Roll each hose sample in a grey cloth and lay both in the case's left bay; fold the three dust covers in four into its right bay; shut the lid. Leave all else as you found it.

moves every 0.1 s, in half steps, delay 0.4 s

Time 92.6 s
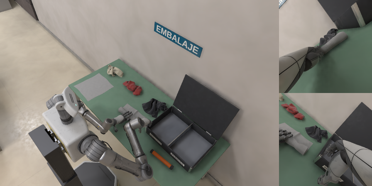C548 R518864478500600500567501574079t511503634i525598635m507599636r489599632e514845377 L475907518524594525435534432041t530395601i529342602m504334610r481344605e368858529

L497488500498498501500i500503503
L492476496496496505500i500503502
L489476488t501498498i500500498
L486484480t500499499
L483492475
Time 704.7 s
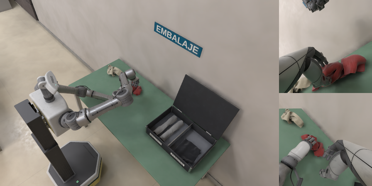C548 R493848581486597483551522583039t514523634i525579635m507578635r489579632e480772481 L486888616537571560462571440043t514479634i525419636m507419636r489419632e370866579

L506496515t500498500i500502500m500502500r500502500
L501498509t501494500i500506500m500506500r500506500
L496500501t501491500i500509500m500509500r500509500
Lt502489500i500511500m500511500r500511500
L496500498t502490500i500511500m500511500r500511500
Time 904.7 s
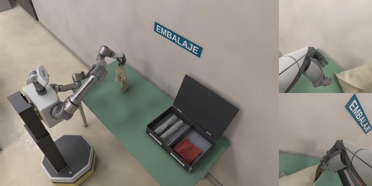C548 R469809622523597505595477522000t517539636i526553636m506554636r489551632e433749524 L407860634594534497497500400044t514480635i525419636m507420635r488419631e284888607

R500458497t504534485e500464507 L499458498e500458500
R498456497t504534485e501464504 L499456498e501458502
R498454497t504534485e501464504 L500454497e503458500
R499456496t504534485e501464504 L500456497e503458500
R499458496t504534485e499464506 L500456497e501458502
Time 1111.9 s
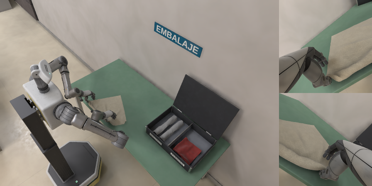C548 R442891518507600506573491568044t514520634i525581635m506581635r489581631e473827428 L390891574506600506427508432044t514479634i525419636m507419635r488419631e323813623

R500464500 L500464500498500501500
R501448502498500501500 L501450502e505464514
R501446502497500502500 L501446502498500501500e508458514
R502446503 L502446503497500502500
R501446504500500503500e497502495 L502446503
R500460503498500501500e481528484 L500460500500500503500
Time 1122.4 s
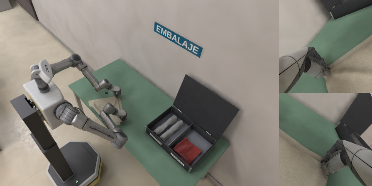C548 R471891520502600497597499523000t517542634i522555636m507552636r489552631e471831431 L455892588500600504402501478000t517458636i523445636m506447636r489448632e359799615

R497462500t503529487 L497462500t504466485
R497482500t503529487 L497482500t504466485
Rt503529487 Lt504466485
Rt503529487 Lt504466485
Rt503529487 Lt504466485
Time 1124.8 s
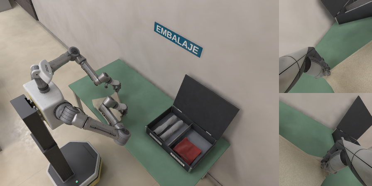C548 R474871523501600497597500526000t517542634i522555636m507552636r489552631e478821434 L455872591500600503403501475000t517458636i523445636m506447636r489448632e357782619

R512450521501494502500t503529487 L499458516498496501500t504466485
R513450522503494500500t503529487 L500458514498494501500t504466485
R513452522503494500500t503529487 L500458514497494500500t504466485
R513452522502494499500t503529487 L500456514499494498500t504466485
R513456525500494500500t503529487 L499456516500494500500t504466485e496464498
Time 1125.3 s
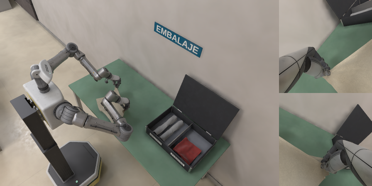C548 R478858530500600498595500531000t517542634i522555636m507552636r489552631e481813438 L456860595500600502405501470000t517458636i523445636m506447636r489448632e356772620

R514458530500494500500t503529487e511470526 L500456517500494500500t504466485
R512462531500492500500t503529487e510470527 L498460518500494500500t504466485
R512462531502492499500t503529487e507476524 L496460522500492500500t504466485
R513462532502492499500t503529487e506482525 L496460525500492500500t504466485
R513462532500492500500t503529487 L495462523500492500500t504466485
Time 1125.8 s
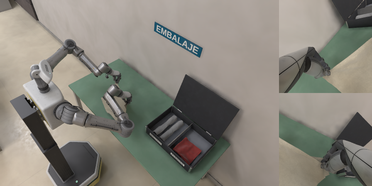C548 R482846537500600499593501537000t517542634i522555636m507552636r489552631e484806443 L456849599500600501407500464000t517458636i523445636m506447636r489448632e354763620

R513462532500492500500t503529487 L495462523500492500500t504466485
R512464531502492499500t503529487 L496460525500492500500t504466485
R512462531502492499500t503529487 L496462525500492500500t504466485
R512462531500492500500t503529487 L496462522500492500500t504466485
R513462532500492500500t503529487 L495462523500492500500t504466485
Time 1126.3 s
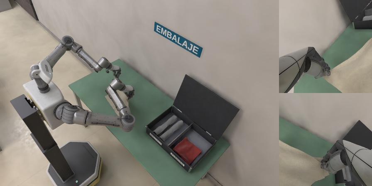C548 R487836546500600499590501544000t517542634i522555636m507552636r489552631e486800450 L456839606500600500409500458000t517458636i523445636m506447636r489448632e351756620

R513462532502492499500t503529487 L495460523500492500500t504466485
R512462531502492499500t503529487 L495460523500492500500t504466485e500476493
R512462531502492499500t503529487 L496462522501492502500t504466485e501476492
R515466536500492500500t503529487 L497462524503490500500t504466485e501482494
R517470542500490500500t503529487 L497464527502490499500t504466485e499484496
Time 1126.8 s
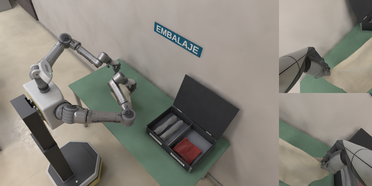C548 R491826555500600499586501550000t517542634i522555636m507552636r489552631e487794457 L455829613500600500413500451000t517458636i523445636m506447636r489448632e348750619

R518472543502488499500t503529487 L495466531500488500500t504466485
R518474543502488499500t503529487 L495468531500488500500t504466485
R518472543502490499500t503529487 L496468530500488500500t504466485
R517472542502490499500t503529487 L498468531500486500500t504466485
R517474542502488499500t503529487 L496468532500486500500t504466485
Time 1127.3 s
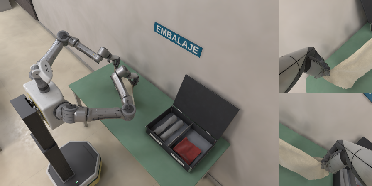C548 R496818565500600499582501558000t517542634i522555636m507552636r489552631e486789465 L455819620500600501417500444000t517458636i523445636m506447636r489448632e347744618

R517472542502488499500t503529487 L496468530502486499500t504465485
R510480527t503529487 L497478520t504465485
Rt503529487 Lt504465484
R499498498t503529487 Lt504466484
Rt503529487 Lt504466484
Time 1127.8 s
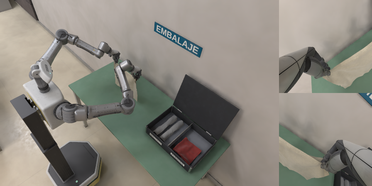C548 R501811578500600499575501566000t517542634i522555636m507552636r489552631e484784475 L454811629500600500425500434000t517458636i523446636m506447636r489448632e346740617

Rt503529487 Lt504466484
Rt503529487 Lt504465485
Rt503529487 Lt504465485
Rt503529487 Lt504465484
Rt503529487 Lt504465484
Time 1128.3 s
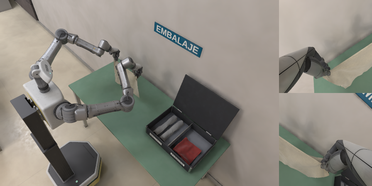C548 R502809580500600500574500568000t517542634i522555636m507552636r489552631e484784476 L454809631500600501427501432000t517458636i523446636m506447636r489448632e346740617

Rt503529487 Lt504465484
Rt503529487 Lt504465484
Rt503529487 Lt504465484
Rt503529487 Lt504465484
Rt503529487 Lt504465484
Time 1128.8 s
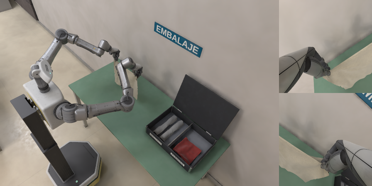C548 R502809580500600500574500568000t517542634i522555636m507552636r489552631e484784476 L454809631500600501427501432000t517458636i523446636m506447636r489448632e346740617

Rt503529487 Lt504465484
Rt503529487 Lt504465484
Rt503529487 Lt504465484
Rt503529487 Lt504465484
Rt503529487 Lt504465484
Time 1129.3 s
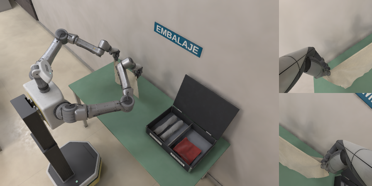C548 R502809580500600500574500568000t517542634i522555636m507552636r489552631e484784476 L454809631500600501427501432000t517458636i523446636m506447636r489448632e346740617

Rt503529487 Lt504465484
Rt503529487 Lt504465484
Rt503529487 Lt504465484
Rt503529487 Lt504465484
Rt503529487 Lt504465484
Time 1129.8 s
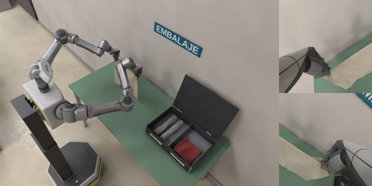C548 R502809580500600500574500568000t517542634i522555636m507552636r489552631e484784476 L454809631500600501427501432000t517458636i523446636m506447636r489448632e346740617

Rt503529487 Lt504465484
Rt503529487 Lt504465484
R499502498t503529487 L497502500t504465484
R499518498500498500500t503529487 L497518500498498501500t504465484
R499536498t503529487 L500536500t504465484
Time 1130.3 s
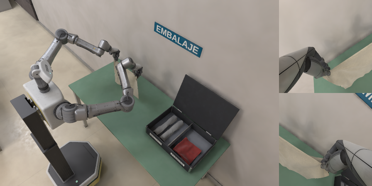C548 R502809580500600500574500568000t517542634i522555636m507552636r489552631e484784476 L454809631500600501427501432000t517458636i523446636m506447636r489448632e346740617

R499542498t503529487e499520498 L500544500t504465484e514524502
R498540497t503529487 L499544498t504465484e516522501
R489536488502500499500t503529487 L487536489502500499500t504465484
R479530481503500498500t503529487 L478530479502500496500t504465484
R474526477505500497500t503529487 L474528477502500496500t504465484
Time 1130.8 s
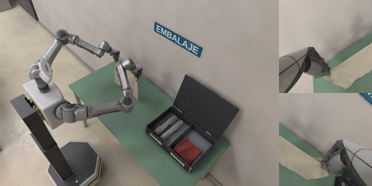C548 R502815580500600500573500568000t517542634i522555636m507552636r489552631e484787475 L455814631500600500427500431000t517458636i523446636m506447636r489448632e347743618

R474528477t503529487 L474528477502500496500t504465484
R477528477502500496500t503529487 L475528478503500498500t504465484
R475530478502500496500t503529487 L475530478503500498500t504465484
R472532474503498498500t503529487 L473532475502500496500t504465484
R466532470503498498500t503529487 L468534471502500496500t504465484
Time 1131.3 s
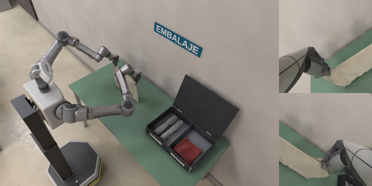C548 R499824576502600502573497568000t517542634i522555636m507552636r489552631e485794469 L451824628502600502427502431000t517458636i523446636m506447636r489448632e344748620

R465532468502500496500t503529487 L464534469505500497500t504465484e485522510
R465534468502500496500t503529487 L462534468505500497500t504465484e487520509
R465536468503500498500t503529487 L465534468502500496500t504465484
R467536467503500498500t503529487 L468536469502500496500t504465484
R468536469504500495500t503529487e494524475 L466536470503500498500t504465484
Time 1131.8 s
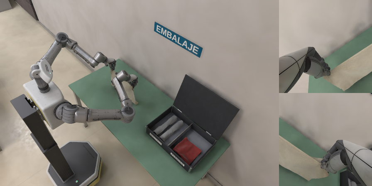C548 R491833570505600505573493568000t517542634i522555636m507552636r489552631e485801461 L444833621505600505427507432000t517458636i523446636m506447636r489448632e340754623

R466534470504500495500t503529487 L465534468503500498500t504465484
R465532468503500498500t503529487 L465534468502500496500t504465484
R465534468503500498500t503529487 L465534468502500496500t504465484
R466534470502500496500t503529487 L466534470503500498500t504465484e498530504
R466536470502500496500t503529487 L466536470505500497500t504465484e500532503
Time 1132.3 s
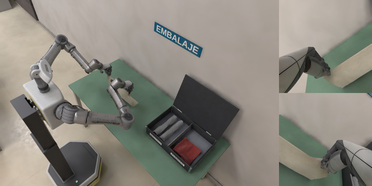C548 R483843561510599509572487568000t517542634i522555636m507552636r489552631e483809453 L435843613509599509428512432000t517458636i523446636m506447636r489448632e336761626

R465536468502500496500t503529487 L465536468504500495500t504465484e496534505
R466536465505500497500t503529487 L464536467502500496500t504465484
R464534467505500497500t503529487 L464536467503500498500t504465484
R464538467502500496500t503529487 L464538467505500497500t504465484
R465536468502500496500t503529487e485528479 L465536468504500495500t504465484
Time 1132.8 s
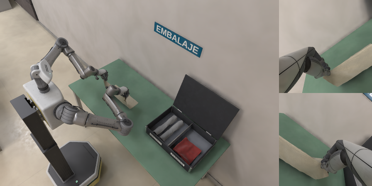C548 R474853553513598512572483567000t517542634i522555636m507552636r489552631e480818446 L426853604513598512428518432000t517458636i523446636m506447636r489448632e334771627

R465536468504500495500t503529487e484528477 L465536468502500496500t504465484
R465536468504500495500t503529487e483530475 L464536467503500498500t504465484e503540498
R465534468503500498500t503529487 L465534468505500497500t504465484e505538497
R466530470t503529487 L466530470t504465484
R468526471t503529487 L469524470t504465484
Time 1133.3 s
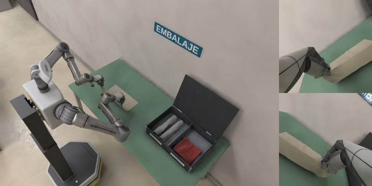C548 R465863544517597516571477566000t517542634i522555636m507552636r489552631e475827438 L417863596517597515429523433000t517458636i523446636m506447636r489448632e333783628

R470522472t503529487 L470524472t504465484
R470522472t503529487 L469524473t504465484e500524497
R470524472t503529487 L469522473t504465484
R473522475t503529487 L473520475t504465484
R484512484t503529487 L484512484t504465484
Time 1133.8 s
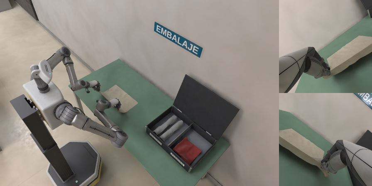C548 R456872536518597518571474566000t517542634i522555636m507552636r489552631e470834432 L408871588519597518430526434000t517458636i523446636m506447636r489448632e334793626

Rt503529487 L494504495t504465484
Rt503529487 Lt504465484
Rt503529487 Lt504465484
Rt503529487 Lt504465484
Rt503529487 Lt504465484
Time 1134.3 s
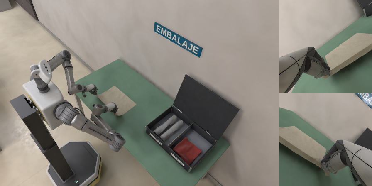C548 R450877531518597518571474566000t517542634i522555636m507552636r489552631e466837428 L402877582519597518430526434000t517458636i523446636m506447636r489448632e334799625

Rt503529487 Lt504465484
R497498500t503529487 Lt504465484
Rt503529487 Lt504465484
Rt503529487 Lt504465484
Rt503529487 Lt504465484
Rt503529487 Lt504465484
R500498500t503529487 Lt504465484
R509490506t503529487e514486510 L507490507498500501500t504465484
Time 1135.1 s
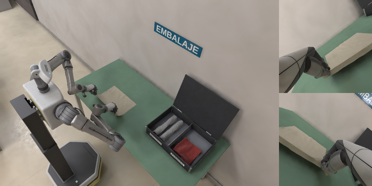C548 R450877531518597517571475566000t517542634i522555636m507552636r489552631e466837428 L402877582518597518430525434000t517458636i523446636m506447636r489448632e334799625

R520480518498498501500t503529487 L519480516t504465484
R526476523497498502500t503529487 L525476522497500502500t504465484
R529474524497498502500t503529487 L525476522497500502500t504465484e505464504
R528474522497498502500t503529487 L523474523497498502500t504465484e508458504
R528474522t503529487 L523474523497498502500t504465484e502466503
R528482526498500501500t503529487 L526482523t504465484e500478503
R531490530t503529487 L530492528t504465484e506480501
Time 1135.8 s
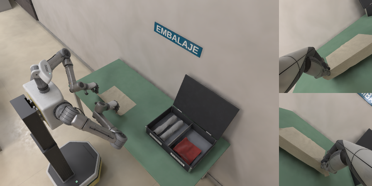C548 R456872536517597516570477567000t517542634i522555636m507552636r489552631e471832432 L407872587517597516429523433000t517458636i523446636m506447636r489448632e334792626

R531498530t503529487 L532498531t504465484
R532498531t503529487 L532498531t504465484
R532498531t503529487 L531498530t504465484
R532498531t503529487 L532498531t504465484
R530508528503500498500t503529487e504496517 L528508529503500498500t504465484e512500496
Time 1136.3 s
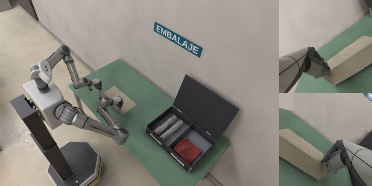C548 R464869543515598514570479568000t517542634i522555636m507552636r489552631e475827437 L415869594515598514430521432000t517458636i523446636m506447636r489448632e335785627

R528518526505500494500t503529487 L527518528507500495500t504465484
R527524525507500493500t503529487 L527524525507500493500t504465484
R525526524507500493500t503529487 L526526526507500493500t504465484
R525526524507500493500t503529487 L525528524507500493500t504465484
R527528525507500493500t503529487 L525528524506500491500t504465484e514524492
